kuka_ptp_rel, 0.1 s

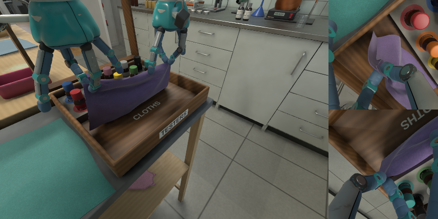R joints 63 51 -62 98 79 -89 30, 473 -231 967, 0 2 -100, 89 45 1, 0, tips 0 -4 123, 75 0 122, 0 8 123, -75 0 122. L joints 89 17 -83 82 -90 80 109, 422 -30 980, 0 1 -100, 89 45 0, 0, tips 0 4 123, 75 0 122, 0 -9 123, -75 0 122. Torso joints 522. Base. Head -29 41. Camera 150 -40 1123, 66 -36 -66, -48 -88 0

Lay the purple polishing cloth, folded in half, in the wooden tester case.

L: PTP_REL {A1 -0.14, A2 0.13, A3 -0.02, A4 -0.92, A5 0.07, A6 -0.04, A7 -1.08}
